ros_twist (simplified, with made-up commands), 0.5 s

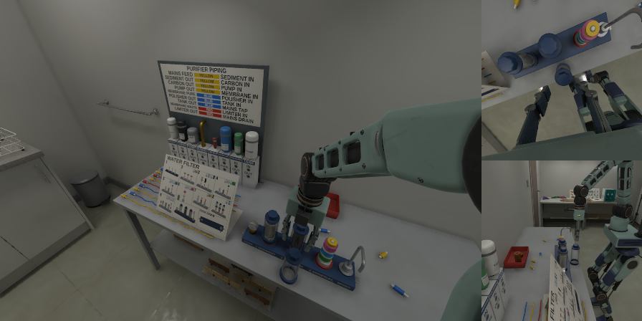R 379 164 225, 1 1 -100, -10 -99 -1, 58. Base. Camera -1 174 740, 75 37 -55, 44 -90 0

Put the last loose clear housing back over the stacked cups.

twist: {linear: {x: -0.005, y: -0.005, z: -0.048}, angular: {x: 0.01, y: -0.01, z: 0.12}}
gripper: {position: 0.058}
cmd_vel: {linear: {x: 0.000, y: 0.000}, angular: {z: 0.000}}
